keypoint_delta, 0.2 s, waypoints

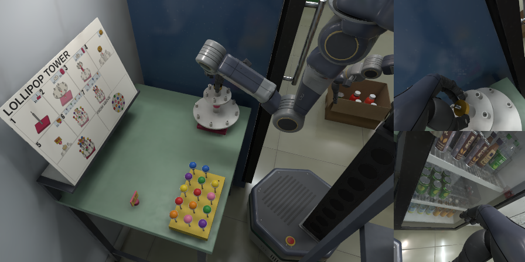R 550 842 885, 0 100 0, -66 0 75, 96, tips 15 -12 123, 21 106 124, 4 106 125, -13 107 122, -28 104 102. L 69 667 753, 0 100 0, -18 0 -98, 25, tips 15 -26 124, 24 -65 125, 6 -66 125, -10 -42 57, -22 -42 52. Base. Camera 1652, -1 78 63, 100 1 0

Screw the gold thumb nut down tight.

R500500500t500500500i500500500m500500500r500500500 L500501501505499494496499504t500502500i500497500m500497500r501500500l501501501 B500500500
